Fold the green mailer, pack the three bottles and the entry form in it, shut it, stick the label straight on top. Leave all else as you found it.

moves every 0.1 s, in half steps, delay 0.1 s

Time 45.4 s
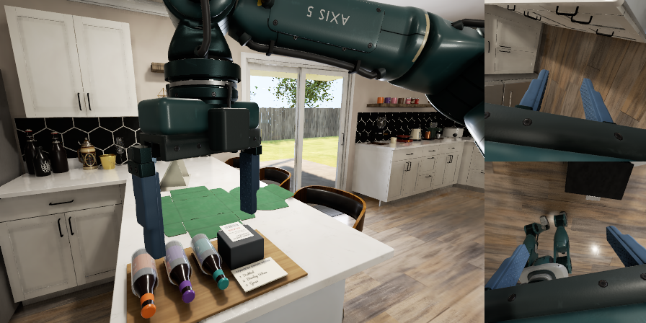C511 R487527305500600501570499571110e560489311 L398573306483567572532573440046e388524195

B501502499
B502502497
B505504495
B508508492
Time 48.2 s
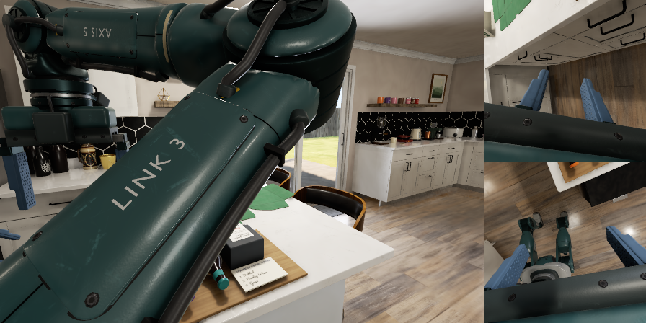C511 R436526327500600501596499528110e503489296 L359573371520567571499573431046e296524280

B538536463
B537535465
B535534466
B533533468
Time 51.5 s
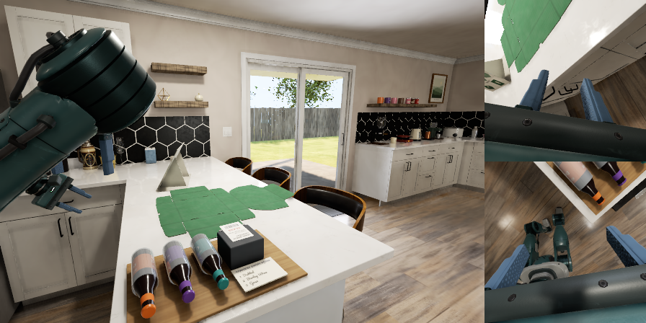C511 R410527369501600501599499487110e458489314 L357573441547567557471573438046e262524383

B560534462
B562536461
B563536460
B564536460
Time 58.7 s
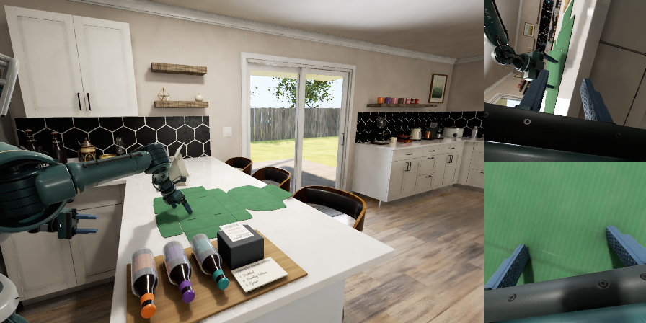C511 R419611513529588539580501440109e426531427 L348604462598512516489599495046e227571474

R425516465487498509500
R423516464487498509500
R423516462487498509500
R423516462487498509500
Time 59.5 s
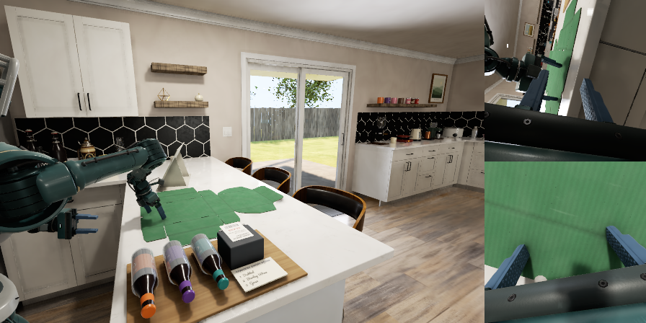C511 R391612500520594528580500440110e421528430 L348604462598512516489599495046e227571474

R423516464485500510500e474502518
R425516463487500509500
R449514474490498508500
hold
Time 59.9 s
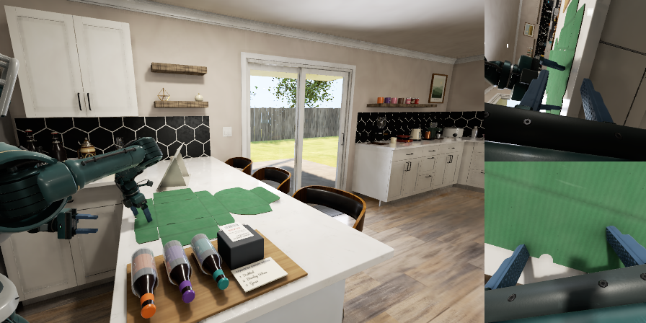C511 R378612493516596522580500440110e417527433 L348604462598512516489599495046e227571474

hold
hold
R502478501499502504500
R515448506501504502500
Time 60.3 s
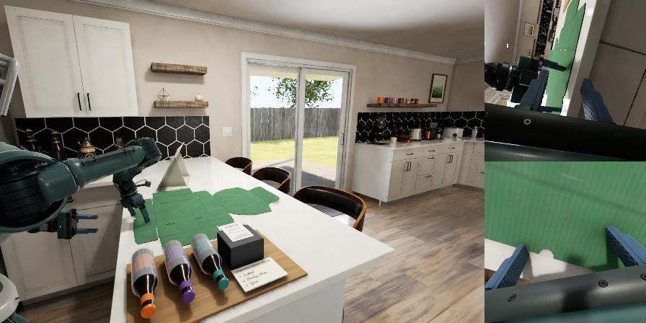C511 R376612493516597519580499441110e416527433 L348604462598512516489599495046e227571474

R546448523504506499500
R571478534505508497500
R588496543505510495500
R588502543505510495500
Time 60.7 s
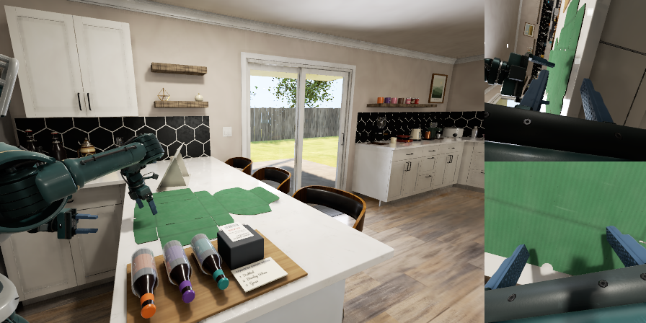C511 R387604498517596521577500437110e419524430 L348604462598512516489599495046e227571474

R588500541505508495500
R584504540505508495500
R571522534505508495500
R555540528505506495500
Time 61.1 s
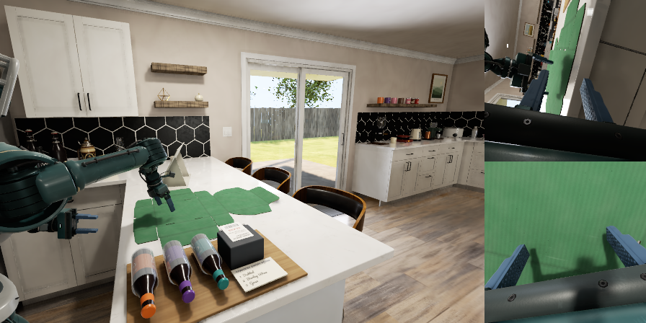C511 R405605507522595523573500432110e422527429 L348604462598512516489599495046e227571474

R531538515
R509526505
R500518500
R494518498
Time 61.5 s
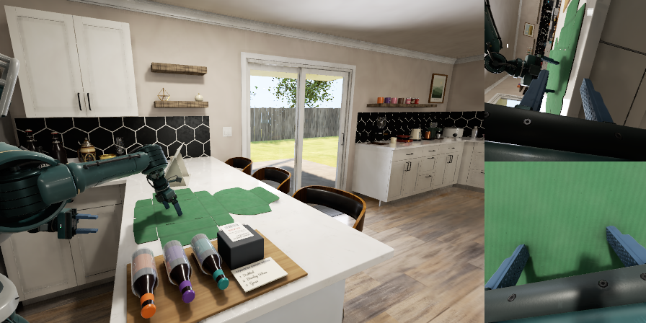C511 R410612510523594525572500431109e422532430 L348604462598512516489599495046e227571474

R476518489498500501500
R454518479495498505500
R436518470492498506500
R432518467492496508500e490494508
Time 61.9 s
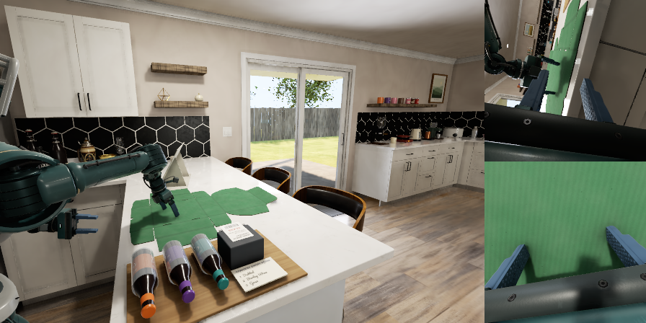C511 R406612508523594524572500431110e422532430 L348604462598512516489599495046e227571474

R432518467492496508500
R434518467492496508500
R432518467492498508500
R438518470492498508500
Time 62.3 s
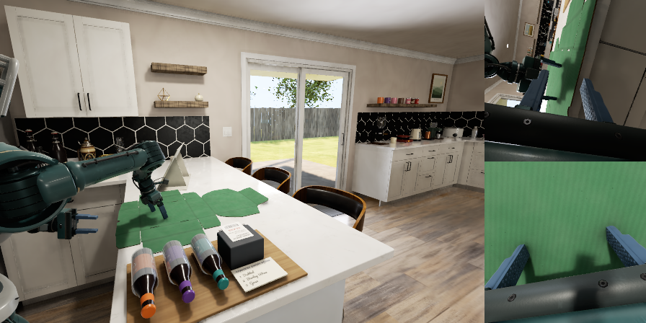C511 R394612502519596521573500432110e420529431 L348604461598512516489599495046e227571474

R456516478492498506500
hold
hold
R493516494
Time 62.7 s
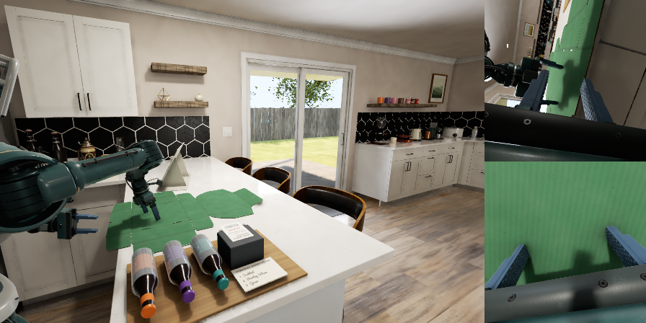C511 R387612499517597519574500432110e418529432 L348604462598512516489599495046e227571474

R493508494498498501460
R493464494498498501460
R493418494497502503460
R493410494501518513460
R489442487500538523460
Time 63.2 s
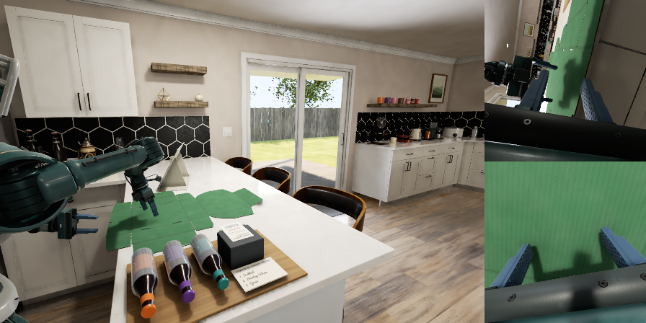C511 R387604498516597518573500432092e419525431 L348604462598512516489599495046e227571474

R486474484502554532461
R484490483501564535500
R489492480500568537500e532504474
R497488481498568537500e533502472
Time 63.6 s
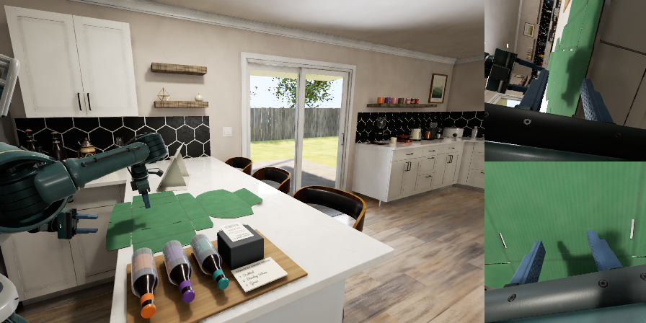C511 R384596495502599516544513411056e425523426 L348604462598512516489599495046e227571474

R505482483496568536500e537502465
R509482484494568538500e537506463
R515480483492568535500
R524476482490568535500
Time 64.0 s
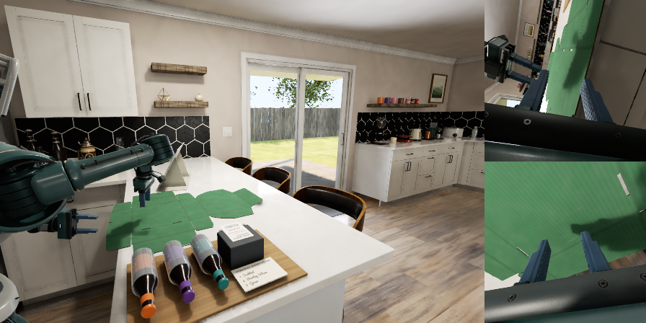C511 R384593491483597517492516402044e432523419 L348604462598512516489599495046e227571474

R530474481488568534500
R536474481487570534500
R543472479487570532500
R548470476485570531500
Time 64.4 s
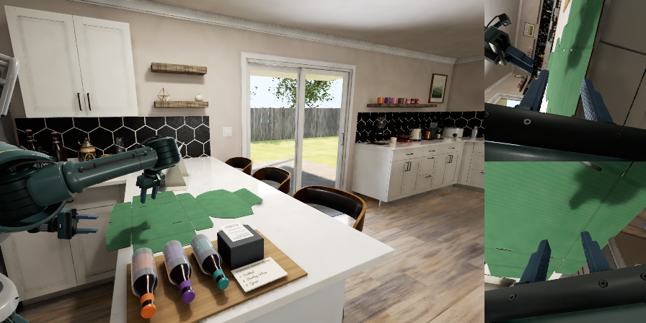C511 R390588488469593521443500418044e440524409 L348604462598512516489599495046e227571474

R553470473485570531500e528490435
R560470471485570531500
R563470466484568529500
R567470460484570529500
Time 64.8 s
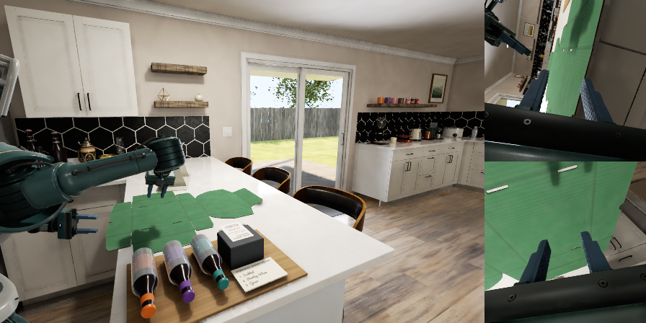C511 R402581482461587530413476457044e447522395 L348604462598512516488599495046e227571474

R568470457484570529500
R569468453482570528500
R570468449482570528500
R569468444482570528500
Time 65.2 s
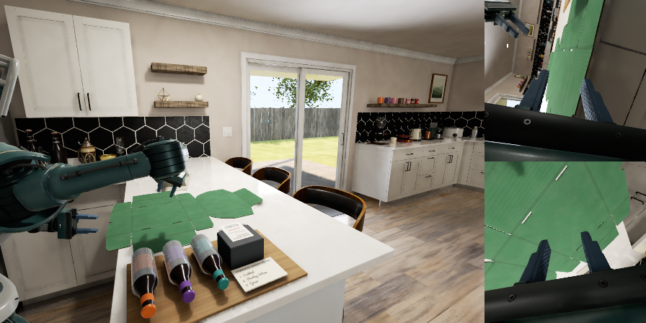C511 R416575474461583539411455507044e451522378 L348604462598512516489599495046e227571474

R568466440484570527500e499502413
R568464436485570525500e494504409
R564462433485572525500
R557464435485568523500
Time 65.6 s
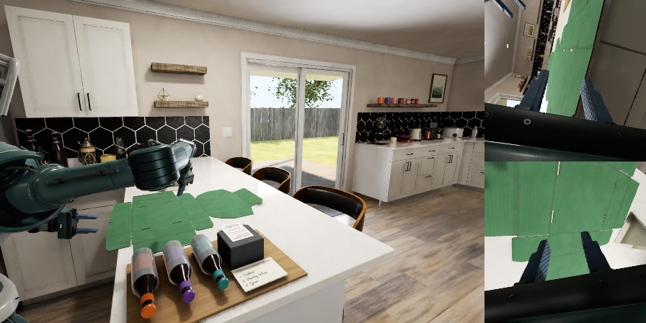C511 R431567461468581548437443553044e452523359 L348604462598512516489599495046e227571474

R535478458490542514500
R513492485495516505500
R502500501
hold
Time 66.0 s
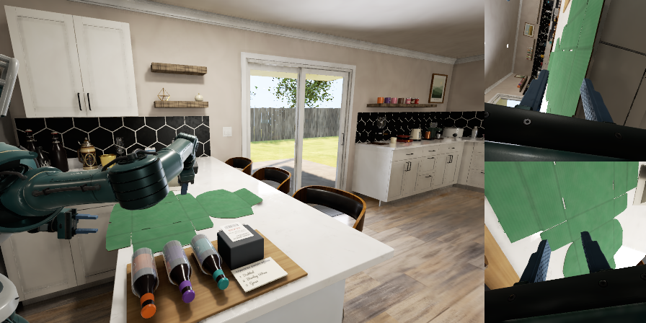C511 R439562452475582552465442574044e450526348 L348604461598512516489599495046e227571474

R500500500500498500500 L502504501501500498500
L512524503503500490500
L523544506506500485500
L536548506506500485500
